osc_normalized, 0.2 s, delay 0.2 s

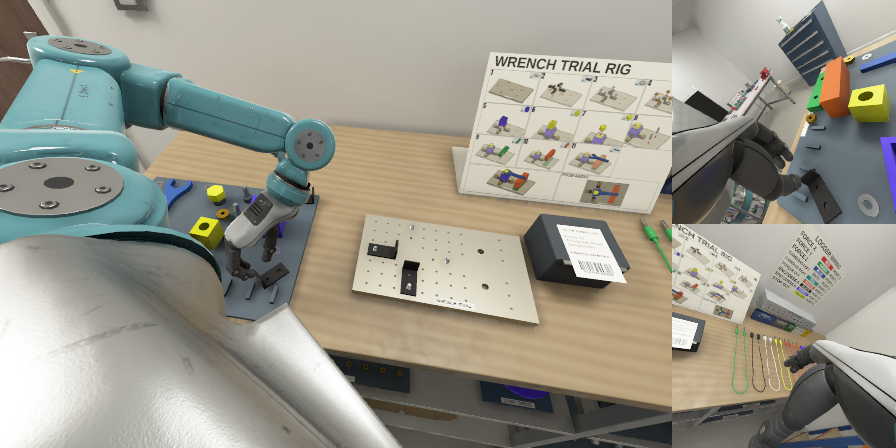R 537 -279 345, 1 1 -100, 100 0 1, 96, tips 15 -12 123, 21 106 124, 4 106 125. L 188 364 82, -9 -1 -100, 100 3 -9, 20, tips 15 -29 124, 22 -64 125, 4 -65 125. Base. Head 50 50. Camera 105 59 517, 42 49 -76, 76 -65 0

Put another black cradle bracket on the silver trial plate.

[0.000, 0.000, 0.000, 0.000, 0.000, 0.000, -1.00, 0.000, 0.000, 0.000, 0.000, 0.000, 0.000, 0.000, 0.000, 0.000, -0.001, 0.002, -0.005, 0.000, 0.000, 0.000, 0.59, 0.000, 0.000, 0.000, 0.000, 0.000, 0.000, 0.000, 0.000, 0.000, 0.000, 0.000, 0.000, 0.000, 0.000]
